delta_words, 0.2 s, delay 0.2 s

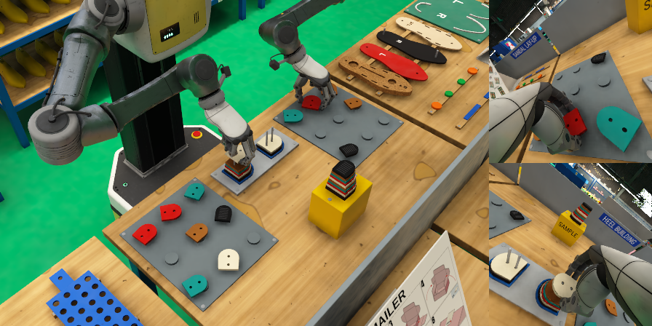R -18 948 902, 0 100 0, 72 0 -70, 42, tips 14 21 134, 26 79 136, 7 78 135, -11 47 60. L 200 1014 1173, 0 100 0, -96 0 29, 48, tips 13 -20 134, 26 -83 135, 6 -84 135, -11 -45 61. Base. Camera 1837, 0 74 67, 100 0 0

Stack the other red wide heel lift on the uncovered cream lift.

R down 25 close 15t499511498i500495499m499495499r500499500 L down 1 close 15t501479496i499509499m500509498r500498499 B500500500
